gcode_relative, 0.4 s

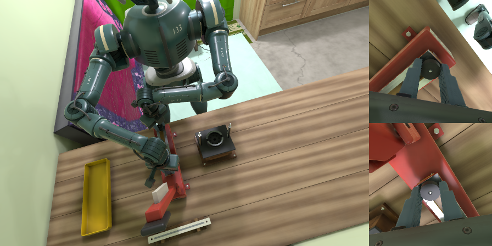R 541 -128 98, 1 0 -100, -37 -93 0, 26. L 328 -125 96, 0 0 -100, -56 83 0, 26. Base. Camera 782 -27 803, -52 2 -85, 25 96 -13

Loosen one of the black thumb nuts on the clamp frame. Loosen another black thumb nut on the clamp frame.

T1 G91 G1 X0.2 Y-0.5 Z0.0 A0.0 B0.2 C-17.1 S41.5
T2 G91 G1 X0.0 Y0.0 Z0.0 A-0.2 B0.0 C-17.3 S36.2
